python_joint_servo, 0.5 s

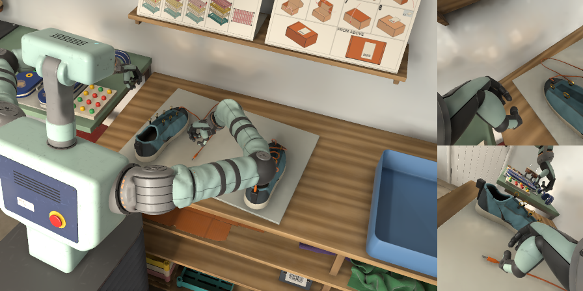R joints 74 56 -63 87 129 -69 -15, 534 -123 62, -23 6 -97, 28 96 -1, 3, tips 15 27 89, 15 50 90, 5 36 61. L joints 81 68 -67 100 83 -56 80, 620 169 145, -1 -37 -93, -100 2 0, 7, tips 15 -24 91, 15 -52 92, 5 -37 62. Torso joints 166. Base. Camera -445 -618 1123, 66 28 -70, 43 -90 5
right.servo_j([1.286, 0.974, -1.107, 1.519, 2.257, -1.200, -0.258])
right.gripper.move(0.003)
right.move_thumb(0.015, 0.027, 0.089)
right.move_index(0.015, 0.050, 0.090)
right.move_middle(0.005, 0.036, 0.061)
left.servo_j([1.417, 1.185, -1.163, 1.749, 1.444, -0.970, 1.395])
left.gripper.move(0.007)
left.move_thumb(0.015, -0.024, 0.091)
left.move_index(0.015, -0.052, 0.092)
left.move_middle(0.005, -0.037, 0.062)
torso.move(0.166)
base.move(0.000, 0.000, 0.000)

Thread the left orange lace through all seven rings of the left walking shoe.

right.servo_j([1.243, 0.948, -1.107, 1.487, 2.227, -1.176, -0.303])
right.gripper.move(0.005)
right.move_thumb(0.015, 0.026, 0.090)
right.move_index(0.014, 0.053, 0.091)
right.move_middle(0.005, 0.036, 0.062)
left.servo_j([1.400, 1.122, -1.172, 1.682, 1.405, -0.945, 1.380])
left.gripper.move(0.004)
left.move_thumb(0.015, -0.027, 0.090)
left.move_index(0.015, -0.052, 0.091)
left.move_middle(0.005, -0.036, 0.062)
